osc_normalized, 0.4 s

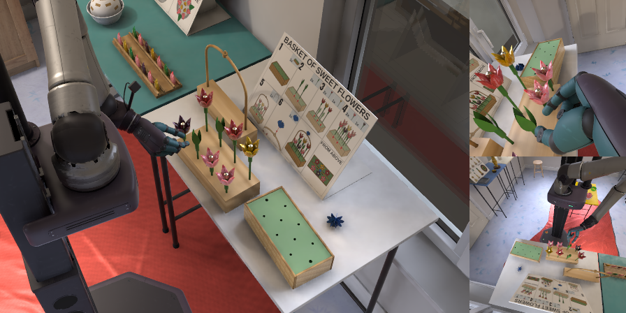R 336 171 967, 82 0 -57, 1 -100 0, 8, tips 15 30 124, 15 63 125, 6 44 74, -10 40 66, -22 39 59. Base. Camera 10 -904 2284, 26 57 -78, 91 -41 0

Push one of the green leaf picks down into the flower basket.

[0.135, 0.007, -0.317, 0.000, 0.000, 0.000, 0.91, 0.000, 0.031, 0.000, 0.002, -0.022, 0.000, 0.000, 0.000, 0.000, 0.000, 0.000, 0.000, 0.000, 0.000, 0.000, 0.000, 0.000, 0.000]
